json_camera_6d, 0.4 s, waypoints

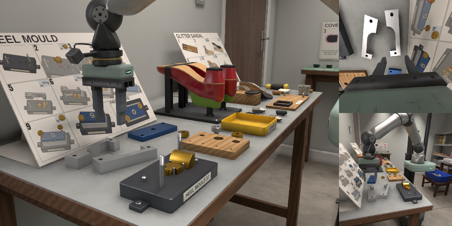R -135 11 724, 1 97 24, -87 -11 48, 52. Camera 1060, -1 -97 -24
{"arm": {"position": [-0.135, 0.011, 0.724], "rotation": [-0.491, 0.211, -0.845, -0.871, -0.109, 0.479], "gripper": 0.052}}

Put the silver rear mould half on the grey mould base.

{"arm": {"position": [-0.134, 0.060, 0.736], "rotation": [-0.491, 0.217, -0.844, -0.871, -0.116, 0.477], "gripper": 0.052}}
